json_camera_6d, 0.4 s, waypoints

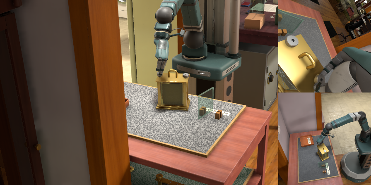R 88 -84 1863, -12 84 52, -8 52 -85, 9, tips 16 29 124, 15 62 125, 6 44 66. Base. Camera 897, -5 -90 -43
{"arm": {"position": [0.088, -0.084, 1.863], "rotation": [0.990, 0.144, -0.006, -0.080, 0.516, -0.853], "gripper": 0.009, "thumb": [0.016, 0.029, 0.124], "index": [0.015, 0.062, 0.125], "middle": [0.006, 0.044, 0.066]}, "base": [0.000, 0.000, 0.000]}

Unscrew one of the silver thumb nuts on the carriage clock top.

{"arm": {"position": [0.090, -0.085, 1.865], "rotation": [0.859, 0.246, 0.449, 0.290, 0.489, -0.823], "gripper": 0.000, "thumb": [0.016, 0.043, 0.120], "index": [0.017, 0.047, 0.121], "middle": [0.006, 0.044, 0.063]}, "base": [0.000, 0.000, 0.000]}
